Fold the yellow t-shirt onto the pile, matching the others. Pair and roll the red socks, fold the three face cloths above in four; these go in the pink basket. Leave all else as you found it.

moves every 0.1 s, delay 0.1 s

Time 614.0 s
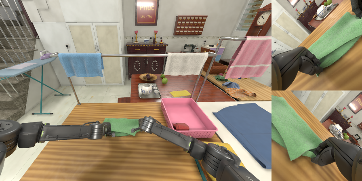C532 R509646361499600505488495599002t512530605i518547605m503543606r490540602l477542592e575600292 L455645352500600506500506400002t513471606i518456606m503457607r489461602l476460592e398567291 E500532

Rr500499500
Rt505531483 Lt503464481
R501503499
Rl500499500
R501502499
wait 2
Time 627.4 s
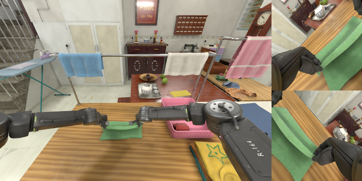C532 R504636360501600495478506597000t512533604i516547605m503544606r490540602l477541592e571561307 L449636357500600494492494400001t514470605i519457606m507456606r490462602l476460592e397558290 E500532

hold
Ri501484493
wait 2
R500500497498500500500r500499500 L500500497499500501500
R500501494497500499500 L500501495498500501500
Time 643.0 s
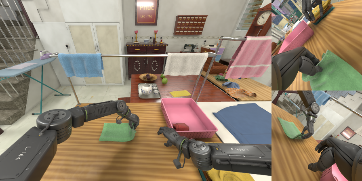C532 R536624329480591536457459580045t512511605i518568606m504568605r489568602l477569592e619563270 L496639358494600500400494496001t513471605i518457606m503458607r490460603l477460592e430570306 E500532

hold
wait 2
L499499498
L497496498500499499500
L494493498500499498500
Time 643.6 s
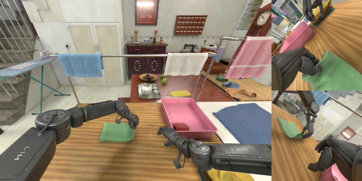C532 R536624329480591536457459580045t512511605i518568606m504568605r489568602l477569592e619563270 L496639358495600499400495496001t513471605i518457606m503458607r490460603l477460592e429571306 E500532

L489488499500500496500
L485484499500500495500
L482482498501500494500
L481481498501500494500
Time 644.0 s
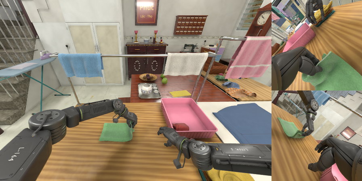C532 R536624329480591536457459580045t512511605i518568606m504568605r489568602l477569592e619563270 L493635358499600500400499496001t513471605i518457606m503458607r490460603l477460592e426570305 E500532

L480482498500500494500
L480482498500500493500
L479482498500500493500e480497493
L478482498500500492500
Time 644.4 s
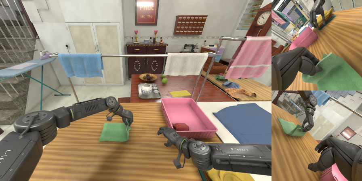C532 R536624329480591536457459580045t512511605i518568606m504568605r489568602l477569592e619563270 L488630357506600500400506496001t513471605i518456606m503458607r490460603l477460592e418569303 E500532

L477482498500501492500
L477483498500501492500
L477487498500501492500
L477491498500501492500
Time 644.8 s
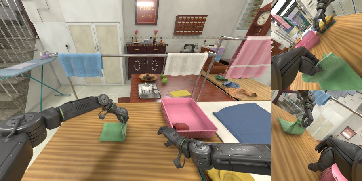C532 R536624329480591536457459580045t512511605i518568606m504568605r489568602l477569592e619563270 L481624357514599500401514497001t513470605i518456606m503458607r490460603l477460592e411568300 E500532

L477498498500501493500
L477504498500501493500
L478510498500501493500
L478514498500501493500
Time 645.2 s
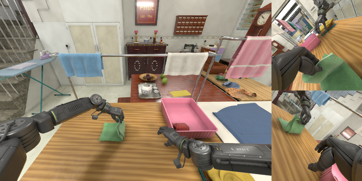C532 R536624329480591536457459580045t512511605i518568606m504568605r489568602l477569592e619563270 L474624357522598500402522498001t513470605i518456606m503458608r490460603l477460592e407570296 E500532

L479517498500501494500
L479519498500501494500e497513493
L479519498500500494500
L479518498500500493500
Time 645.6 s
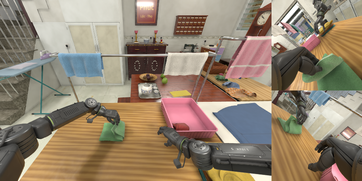C532 R536624329480591536457459580045t512511605i518568606m504568605r489568602l477569592e619563270 L468629357529596500404529499001t513470605i518456606m503457608r490460603l477460592e404575294 E500532

L480518498500500493500
L481517498501500493500
L484515497501500494500
L487512497501500495500
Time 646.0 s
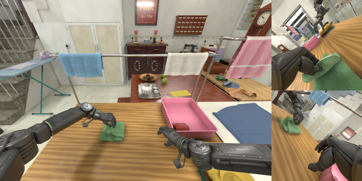C532 R536624329480591536457459580045t512511605i518568606m504568605r489568602l477569592e619563270 L462635356536593500407536499001t513470605i518456606m503457608r490460603l477460592e404580292 E500532

hold
L496504499
L498501499
hold
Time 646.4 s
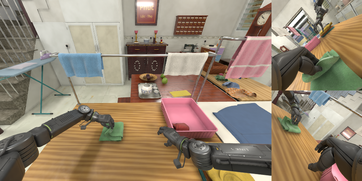C532 R536624329480591536457459580045t512511605i518568606m504568605r489568602l477569592e619563271 L460637356539592501408539499000t513470605i518456606m503457608r490460603l477460592e404583291 E500532

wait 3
L501499499
hold
hold
L500497499
L498494499
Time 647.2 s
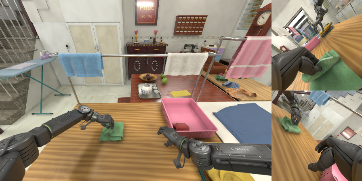C532 R536624329480591536457459580045t512511605i518568606m504568605r489568602l477569592e619563270 L460637356539592501408539499000t513470605i518456606m503457608r490460603l477460592e404583291 E500532

L496491498499500499500
L494490498
L492492498500500498500
L490494498500500497500
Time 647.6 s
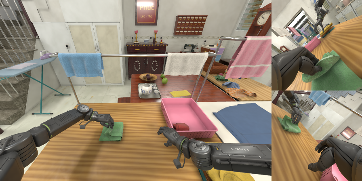C532 R536624329480591536457459580045t512511605i518568606m504568605r489568602l477569592e619563270 L459635356539592500408539499000t513470605i518456606m503457608r490460603l477460592e403582290 E500532

L488498498500500497500
L488500497500500497500
L489502497
L491502497500500498500
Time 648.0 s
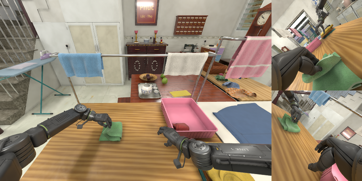C532 R536624329480591536457459580045t512511605i518568606m504568605r489568602l477569592e619563271 L456634356542591500409542499000t513470605i518456606m503457608r490460603l477460592e402582289 E500532

L494501498
hold
L499500499
hold
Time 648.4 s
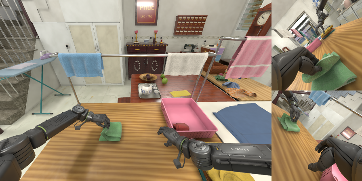C532 R536624329480591536457459580045t512511605i518568606m504568605r489568602l477569592e619563271 L454635355544590500410544499000t513470605i518456606m503457608r490460603l477460592e402583289 E500532

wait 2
L499501499
L498502499
L496505499500500499500
L495507499
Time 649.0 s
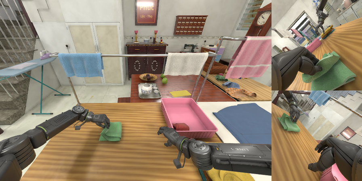C532 R536624329480591536457459580045t512511605i518568606m504568605r489568602l477569592e619563271 L453635355544590500410544499000t513470605i518456606m503457608r490460603l477460592e402583289 E500532

L494509499500500499500
L494509499501500499500
L494508499
L495506499
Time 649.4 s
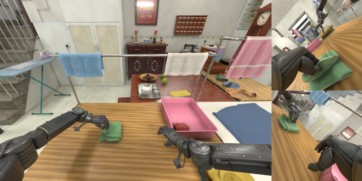C532 R536624329480591536457459580045t512511605i518568606m504568605r489568602l477569592e619563270 L452638355545589500411545499000t513470605i518456606m503457608r490460603l477460592e403585289 E500532

L497504499500500499500
hold
hold
hold
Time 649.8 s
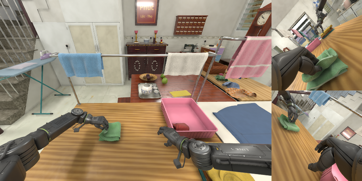C532 R536624329480591536457459580045t512511605i518568606m504568605r489568602l477569592e619563271 L451640355546589500411546500000t513469605i518456606m503457608r490460603l477460592e404586289 E500532

hold
L499499498t504467483m502514492
L499498498500500501500t502478490i499511495m501505495r499495501l499495501
L498497498t500500498i500492500m500490498r499486501l497483502
L497496499t499517500i499482499m501478499r499479500l500474500
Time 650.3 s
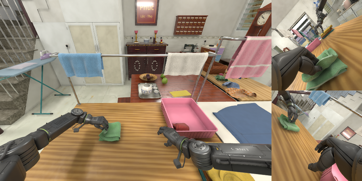C532 R536624329480591536457459580045t512511605i518568606m504568605r489568602l477569592e619563271 L450640355546589500411546500001t513469604i519455606m503456607r489457603l476457593e404586289 E500532

L496496499500500501500t499520500i499482499m501483498r500480499l501480499
L496495499500500502500t500518500i499484498m501487498r501487499
L496495499t500507500i500493500m500494499r501493499l502495499e498493502
L496495499501500502500i500498500m500497500l501497499
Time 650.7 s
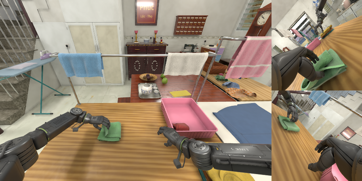C532 R536624329480591536457459580045t512511605i518568606m504568605r489568602l477569592e619563270 L449639355544590500410544499039t513487604i518435605m504436605r489436602l476435592e403585289 E500532

L495495499
L496495498500500501500t500499500
L496495498500500501500
hold
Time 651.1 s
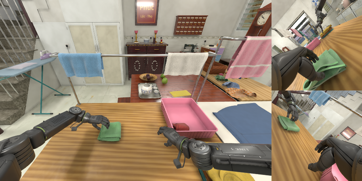C532 R536624329480591536457459580045t512511605i518568606m504568605r489568602l477569592e619563271 L448637355543590500410543500040t513487604i518434605m503434605r489434602l477432592e402583289 E500532

L498497499
hold
hold
hold
L498498499500500501500
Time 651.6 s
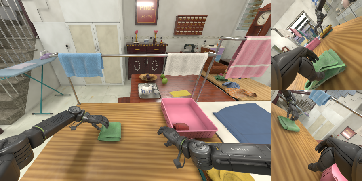C532 R536624329480591536457459580045t512511605i518568606m504568605r489568602l477569592e619563270 L447637355542591500409542500040t513487604i518434605m503434605r489434602l477432591e401582289 E500532

L496497499500499502500
L492496499500499503500
L489495499500498504500
L487494499500498504500
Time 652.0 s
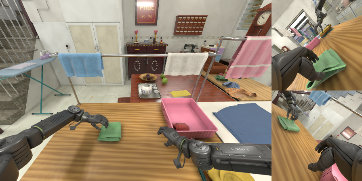C532 R536624329480591536457459580045t512511605i518568606m504568605r489568602l477569592e619563270 L446636355541591501409541499040t513487604i518434605m503434605r489434602l477432591e400582288 E500532

L487493499500498504500
L488494499500498504500
L491495499
L494496499
